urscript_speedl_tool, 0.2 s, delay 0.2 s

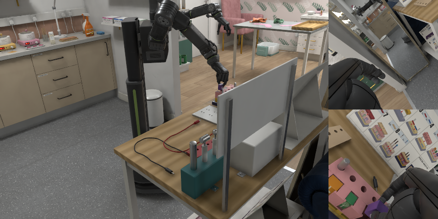R 268 528 1369, -6 99 -12, 68 -4 -73, 5, tips 13 27 104, 13 51 105, 6 38 53, -8 36 47, -18 35 43. L 403 405 2061, 0 100 0, -70 0 72, 77, tips 13 5 105, 20 -84 106, 5 -84 106, -8 -34 55, -18 -33 50. Base. Camera 1495, -3 43 90, 100 6 0

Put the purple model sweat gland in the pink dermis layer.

speedl(in_tool([0.000, -0.004, 0.027, 0.00, 0.00, 0.00]), a=5) # right
rq_move(255) # right
set_thumb([0.000, 0.000, 0.000]) # right
set_index([0.000, 0.000, 0.000]) # right
set_middle([0.000, 0.000, 0.000]) # right
set_ring([0.000, 0.000, 0.000]) # right
set_little([0.000, 0.000, 0.000]) # right
speedl(in_tool([0.000, 0.000, 0.000, 0.00, 0.00, 0.00]), a=5) # left
rq_move(13) # left
set_thumb([0.000, 0.000, 0.000]) # left
set_index([0.000, 0.000, 0.000]) # left
set_middle([0.000, 0.000, 0.000]) # left
set_ring([0.000, 0.000, 0.000]) # left
set_little([0.000, 0.000, 0.000]) # left
set_base([0.000, 0.000, 0.00])
